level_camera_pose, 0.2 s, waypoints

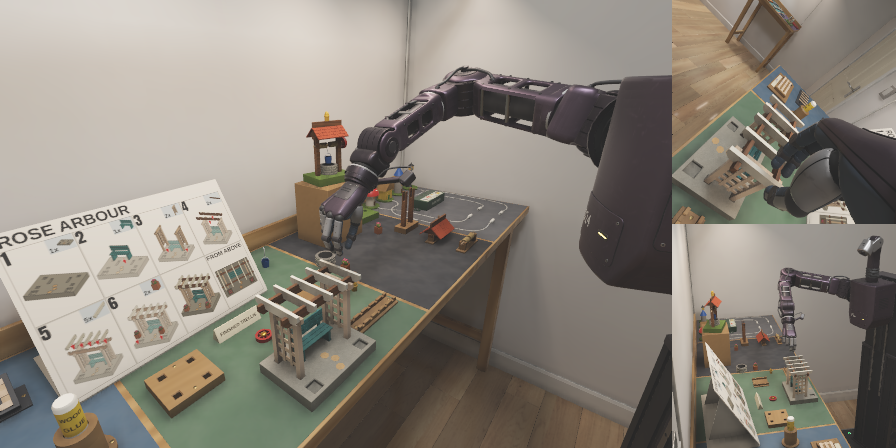R 5 277 574, -8 100 0, -69 -6 -72, 17, tips 13 25 104, 20 54 106, 5 54 106, -9 34 55, -18 33 50. Base. Camera 471, -1 38 93, 100 3 0
R501569393492600500431494428017t500500500i500500500m500500500r500500500l500500500 B500500500

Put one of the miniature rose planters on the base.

R501569393492600500431494428033t500480502i497523502m499484480r500500499
